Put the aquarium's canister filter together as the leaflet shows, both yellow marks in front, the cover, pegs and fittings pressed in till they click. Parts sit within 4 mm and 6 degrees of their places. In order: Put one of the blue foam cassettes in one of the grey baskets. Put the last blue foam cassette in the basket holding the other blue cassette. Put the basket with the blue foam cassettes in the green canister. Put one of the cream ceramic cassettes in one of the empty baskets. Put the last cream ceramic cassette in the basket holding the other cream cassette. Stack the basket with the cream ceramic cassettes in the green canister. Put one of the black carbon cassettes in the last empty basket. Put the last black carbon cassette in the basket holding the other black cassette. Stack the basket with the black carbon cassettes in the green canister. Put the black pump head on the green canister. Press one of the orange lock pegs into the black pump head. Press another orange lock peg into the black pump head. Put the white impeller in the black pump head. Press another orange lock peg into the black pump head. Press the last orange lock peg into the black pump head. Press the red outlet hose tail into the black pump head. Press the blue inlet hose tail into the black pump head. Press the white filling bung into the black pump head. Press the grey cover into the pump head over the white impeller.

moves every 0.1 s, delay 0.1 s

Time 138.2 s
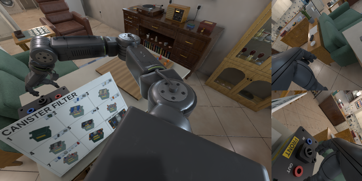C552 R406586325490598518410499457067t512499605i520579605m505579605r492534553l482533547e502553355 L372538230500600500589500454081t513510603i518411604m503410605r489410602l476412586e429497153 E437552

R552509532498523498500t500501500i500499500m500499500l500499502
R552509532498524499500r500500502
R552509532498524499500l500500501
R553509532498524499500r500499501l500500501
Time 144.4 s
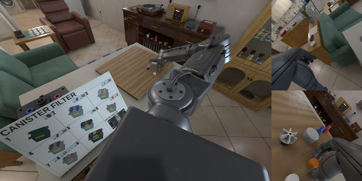C552 R549633414500600500529500596026t513520604i520558606m505558605r492533556l482532550e575548336 L371538231500600500589500455081t513510603i518411604m503410605r489410602l476412586e429497153 E437552

Rt500504500i500494500m500495500
Ri500494500m500495500
Rt500503500i500494500m500495500
Rt500499500i500498500m500499500
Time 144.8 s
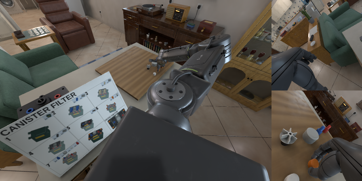C552 R549633414500600500529500596018t513522604i520552606m505553606r492533556l482532550e575548336 L371538231500600500589500455081t513510603i518411604m503410605r489410602l476412586e429497153 E437552

Rt501511497i499495498m500496498r500500499l501501499
Rt502522493i498490496m499491496r500500497l501501498
Rt503529488i497486494m499487494
R500495499t503527489m499487494l500500498
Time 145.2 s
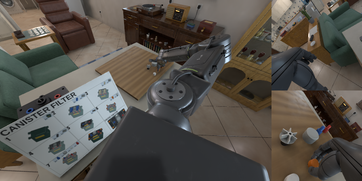C552 R549633414500600500529500596014t513525604i520551605m505552605r492533554l482533548e575548336 L371538231500600500589500455081t513510603i518411604m503410605r489410602l476412586e429497153 E437552

R500487499t503527489i497484494m500486494r500500498l500500498
R497476497500499500500t503526489m500486493r500500498
R492465494500496500500r500500498l501500498
R479461489500492500500
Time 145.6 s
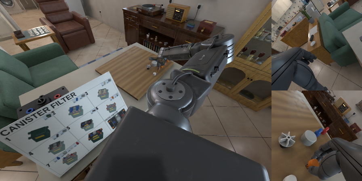C552 R548626414500600500527500596014t513525604i519551606m505552605r492533551l482533546e577546334 L371538231500600500589500455081t513510603i518411604m503410605r489410602l476412586e429497153 E437552

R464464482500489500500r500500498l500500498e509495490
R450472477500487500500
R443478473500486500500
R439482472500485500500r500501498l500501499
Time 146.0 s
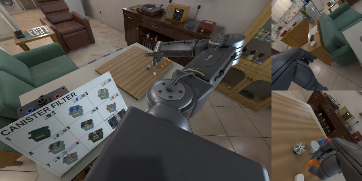C552 R533616407500600500514500599014t513525604i519551606m505552605r492533550l482533544e579545332 L371538231500600500589500455081t513510603i518411604m503410605r489410602l476412586e428497154 E437552

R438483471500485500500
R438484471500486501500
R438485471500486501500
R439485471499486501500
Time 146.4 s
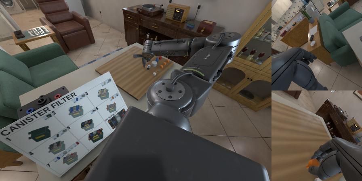C552 R512611398500600501497499600014t513525604i519551606m505552605r492534548l482534543e575545336 L371538231500600500589500455081t513510603i518411604m503410605r489410602l476412586e429497154 E437552

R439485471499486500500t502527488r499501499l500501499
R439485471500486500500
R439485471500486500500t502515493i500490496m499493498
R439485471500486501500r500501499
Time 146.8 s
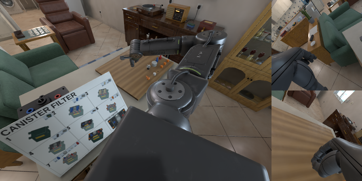C552 R491606389501600501481500598000t513539600i518544604m505542601r491535547l482535543e567547343 L371538231500600500589500455081t513510603i518411604m503410605r489410602l476412586e429497153 E437552

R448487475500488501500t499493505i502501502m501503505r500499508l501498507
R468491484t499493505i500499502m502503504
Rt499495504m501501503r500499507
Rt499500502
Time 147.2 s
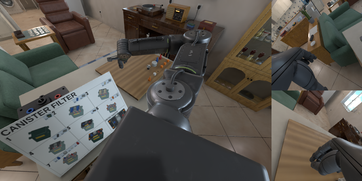C552 R478603383500600501471499596000t513534604i521544606m505543605r491534555l482533549e560548348 L371538231500600500589500455081t513510603i518411604m503410605r489410602l476412586e429497153 E437552

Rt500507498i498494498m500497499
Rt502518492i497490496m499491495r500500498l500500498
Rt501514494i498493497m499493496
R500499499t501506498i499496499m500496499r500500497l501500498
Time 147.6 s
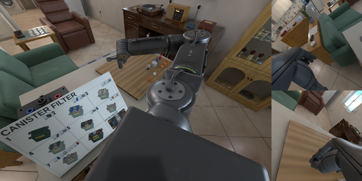C552 R478603383500600501470499596000t512538603i521541605m504541604r491534554l482533548e560548348 L371538231500600500589500455081t513510603i518411604m503410605r489410602l476412586e429497153 E437552

Rt501503499i499499500l500500499
Rt500493502i500510503m500493493
Rt500478503i499527503m499489478r500500501
Rt499466502i495540500m501493465r500500502l501500501
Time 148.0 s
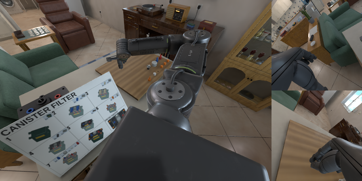C552 R478602383500600501470499596000t513530605i521551608m504535597r492534552l482533547e560548348 L371538231500600500589500455081t513510603i518411604m503410605r489410602l476412586e429497153 E437552

Rt499466500i495533498m501501466l500500501
Rt500474497i495523495m501505482r500500502l500500501
Rt501483496i496511496l500500501
Rm500502497l500500501
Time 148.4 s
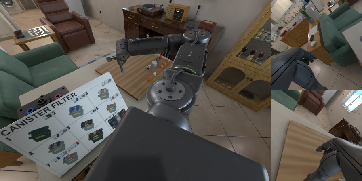C552 R478602383500600501470499596053t513495605i515585605m506535565r492534555l482533548e560548348 L371538231500600500589500455081t513510603i518411604m503410605r489410602l476412586e429497153 E437552

Rr500500501l500500501
R502499499t500505501i499498500l500500501
R510496500500501502500t499512501i499492500
R520493501499502505500t499517501i499489500
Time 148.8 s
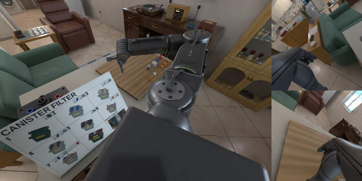C552 R479602383500600501471499596051t513496604i513582606m505537562r492534556l482533550e561548347 L371538231500600500589500455081t513510603i518411604m503410605r489410602l476412586e429497153 E437552

R534489502497504509500t500514500i500492499
R546485503497505512500t500511500i500491499
R555482503496506514500i500496500
R560481504496507515500t500504500i500494500e549493449
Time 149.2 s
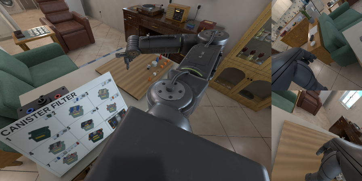C552 R492598384487599498476499597030t512511604i513570605m505537562r492534556l482533550e575544336 L371538231500600500589500454081t513510603i518411604m503410605r489410602l476412586e429497153 E437552

R563482504496507516500i500497500e546496444
R564485505497507516500t501510499i501488499m500500499r500500498l501500499e540499443
R565492505497507516500t500499500i500499500m500500501r500501500l501500500e534502444
R564502504497508516500t500499500i500501500m500500501r500500501e528506447
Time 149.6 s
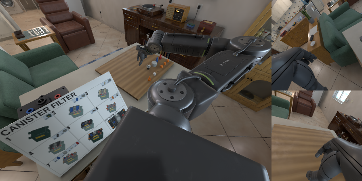C552 R512593386469595495484500599020t513517604i513562605m505537562r492534555l482533549e589543318 L371538231500600500589500454081t513510603i518411604m503410605r489410602l476412586e428497154 E437552

R558517504498508517500m500500501r500500501l500500501e521513455
R551533503498508517500i500501500e515520465
R541547502499507517500t500499500
R533555502499507516500e505525484
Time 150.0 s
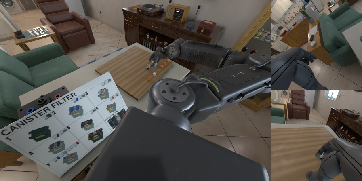C552 R530602387450586496493500600025t513514604i513566605m505537563r492534556l482533550e595550304 L371538231500600500589500455081t513510603i518411604m503410605r489410602l476412586e428497154 E437552

R528555501499507515500e502527489
R525552501500507514500e499536490
R521543500500506511500e498540487
R516534500500505509500e496537489
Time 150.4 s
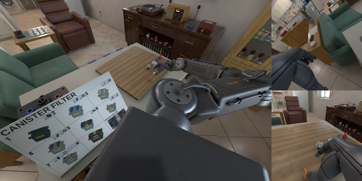C552 R538620388435576500500500600026t512513604i513566605m505537563r492534556l482533550e595562300 L371538231500600500589500454081t513510603i518411604m503410605r489410602l476412586e428497154 E437552

R510521499e497522494
hold
R501503499
hold
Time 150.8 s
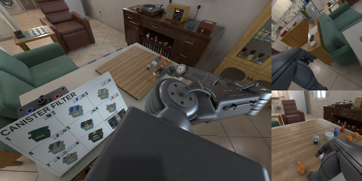C552 R540625388432573502503500600026t512513604i513566605m505537563r492534556l482533550e594568298 L371538231500600500589500455081t513510603i518411604m503410605r489410602l476412586e428497154 E437552

hold
R493505499e499495508
R485512498e498492514
R477520498e496492520
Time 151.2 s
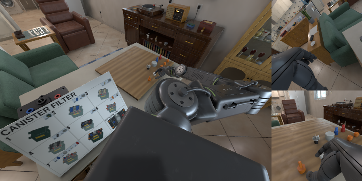C552 R538627388432573502503500600026t512513604i513566605m505537563r492534556l482533550e594567301 L371538231500600500589500455081t513510603i518411604m503410605r489410602l476412586e428497154 E437552

R474524499e494495523
R478522499e493498522
R484517499e494499517
R491509499501500500500e496499511
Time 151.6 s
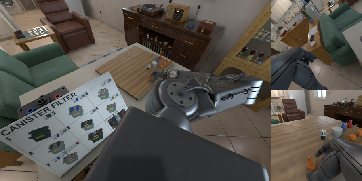C552 R530634388432573502503500600026t512513604i513566605m505537563r492534556l482533550e592566307 L371538231500600500589500455081t513510603i518411604m503410605r489410602l476412586e429497154 E437552

Re498498506
hold
hold
hold
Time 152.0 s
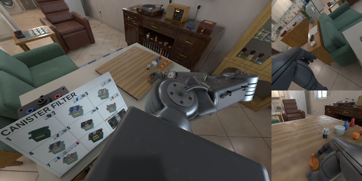C552 R529636388432573502503500600026t512513604i513566605m505537563r492534556l482533550e591566309 L371538231500600500589500455081t513510603i518411604m503410605r489410602l476412586e428497154 E437552

hold
Rt500505500i500495500
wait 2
Rt500504500i500496500
Rt500504500i500496500
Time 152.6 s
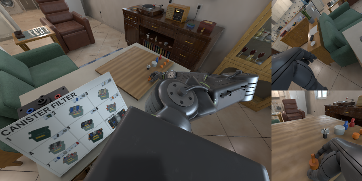C552 R529636388432573502503500600018t513518604i513561605m505537563r492534556l482533550e591565309 L371538231500600500589500455081t513510603i518411604m503410605r489410602l476412586e428497154 E437552

Ri500496500
Rt500504500i500496500
Rt500504500i500496500
Rt500504500i500496500
Rt500504500i500496500
Rt500503499i500496499
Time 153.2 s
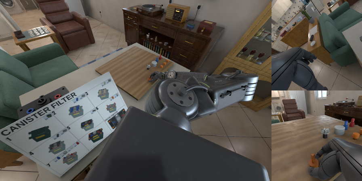C552 R529636388432573502503500600010t513523605i513555606m505537563r492534556l482533550e591565309 L371538231500600500589500455081t513510603i518411604m503410605r489410602l476412586e428497154 E437552

Rt501512496i502487496m500500498r500500498l500500498
R500500499t502520493i503480492m500500497
Rt502522492i504479491r500500497
R500495499t502523492i504478491m500500497l501500498
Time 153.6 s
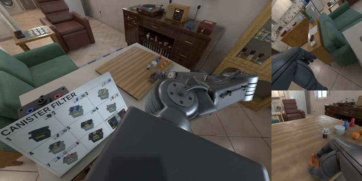C552 R529636388432573502503500600008t513525604i514553605m505537560r492534554l482533548e591566309 L371538231500600500589500455081t513510603i518411604m503410605r489410602l476412586e428497154 E437552

R500487499r500500498
R500481499501499499500t505522492m500500497r500500498l501500498
R499478499503496496500r500500498l500500498
R498479498506493493500
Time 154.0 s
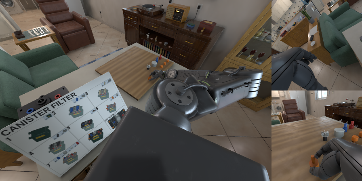C552 R529631388433574502501498600007t511525604i515553605m505537557r492534551l483533546e592560310 L371538231500600500589500455081t513510603i518411604m503410605r489410602l476412586e428497154 E437552

R495482496510490490500t506522491m500500498r500500498l500500498
R493487494512488488500
R491492493513487486500
R489495492513487486500m500500498r500501498l500501499
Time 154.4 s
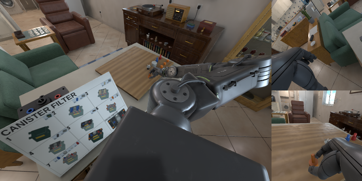C552 R528626387444582504488486598007t514525604i514553605m505537555r492534549l482533544e591549314 L371538231500600500589500455081t513510603i518411604m503410605r489410602l476412586e428497154 E437552

R488498491513487486500
R488499491513486486500
R489500491512486486500t502522492m500501499r500501499l500501499
R489500490512487486500
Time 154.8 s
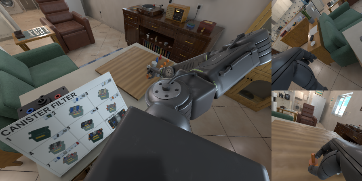C552 R524626384457590509469476592007t515525604i514553605m505537553r492535548l482534543e585537323 L371538231500600500589500455081t513510603i518411604m503410605r489410602l476412586e429497154 E437552

R489500490513487487500
R489500490513487487500
R489499491513486486500r499501499
R489499491513486486500
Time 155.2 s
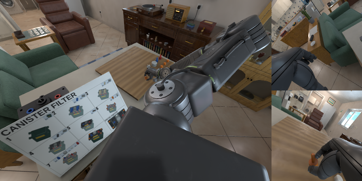C552 R521626381470594518451469581008t514525604i514553605m505538553r492535547l482535543e580532328 L371538231500600500589500455081t513510603i518411604m503410605r489410602l476412586e428497154 E437552

R489500490513487486500
R490500490513487486500
R489500490512487486500
R490500490512487486500
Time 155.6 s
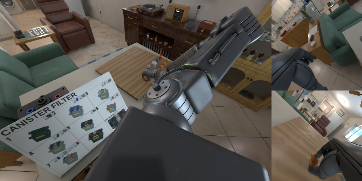C552 R518626379483594529434467567008t514525604i514553605m505538553r491536547l482535543e575529332 L371538231500600500589500455081t513510603i518411604m503410605r489410602l476412586e429497154 E437552

R490500490513487486500
R490500490513486486500
R490500490513486486500
R490501490513487486500e493500507
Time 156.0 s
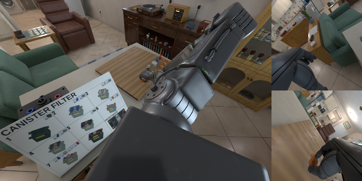C552 R514626376493591541419471551008t514525604i514553605m505538553r491536547l482535543e571528336 L371538231500600500589500455081t513510603i518411604m503410605r489410602l476412586e429497154 E437552

R490501490513487486500
R490501490513487487500
R490501490512486487500
R490501490512486486500
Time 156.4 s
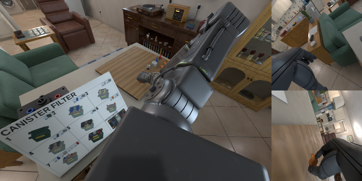C552 R511627374500584554408479533008t515525604i514553605m505538553r491536547l482535543e569528338 L371538231500600500589500455081t513510603i518411604m503410605r489410602l476412586e429497154 E437552

R490501490513487486500
R491502490513487486500
R491503490513487486500
R492508492511488488500
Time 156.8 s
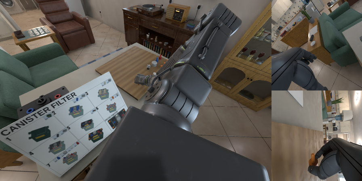C552 R508627371504575566402491516008t515525604i514553605m505538553r491536547l482535543e565530341 L371538231500600500589500455081t513510603i518411604m503410605r489410602l476412586e429497154 E437552

R493514493509490490500
R496519495506494493500
R498520497
R500516498
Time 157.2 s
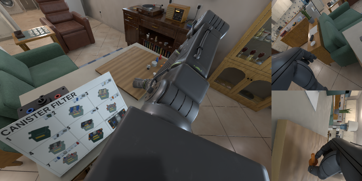C552 R506633370505569573400500507008t515525604i514553605m505538553r491536547l482535543e562536345 L371538231500600500589500455081t513510603i518411604m503410605r489410602l476412586e429497153 E437552

hold
hold
hold
hold
Rt500511496i501488496
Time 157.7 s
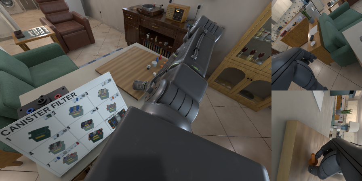C552 R506635369505568573400500507009t514525604i514553605m505538553r491536547l482535543e562538346 L371538231500600500589500455081t513510603i518411604m503410605r489410602l476412586e429497153 E437552

Rt500501500i500499500
Rt500499500i500501500
Rt500499500i500502500
Rt500499500i500502500
Rt500498500i500502500
Rt500491500i500508500m500499503r500499503l500499503
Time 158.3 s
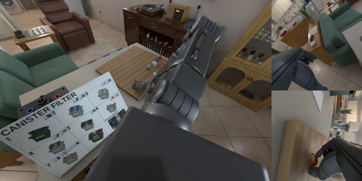C552 R506635369505568573400500507012t514522604i514557605m505538553r491536547l482535543e562538346 L371538231500600500589500455081t513510603i518411604m503410605r489410602l476412586e429497153 E437552

Rt499489500i499510500m500500505
Ri499508500m500500505r500498506l500499505
Rt499496500m500500505r500500504
Rm500499504r500500502
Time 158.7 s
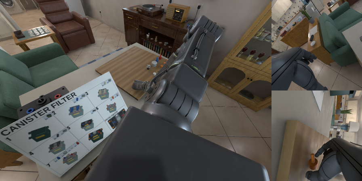C552 R506635369505568573400500507027t513512604i513566605m505537559r491534552l481534547e562538346 L371538231500600500589500455081t513510603i518411604m503410605r489410602l476412586e429497153 E437552

Rm500499504r500500502l500500501
Rl501500501
hold
R501498499r500500502
Rl500500501
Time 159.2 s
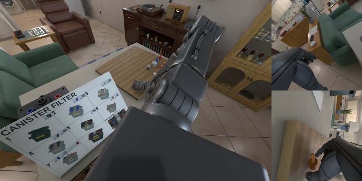C552 R506635369505568573400500507027t513512604i513566605m505536562r491534554l482534549e562538346 L371538231500600500589500455081t513510603i518411604m503410605r489410602l476412586e429497153 E437552

R501497500499500500500
R500496500497500500500l500499501
R500494500493500501500
R501494500487500501500
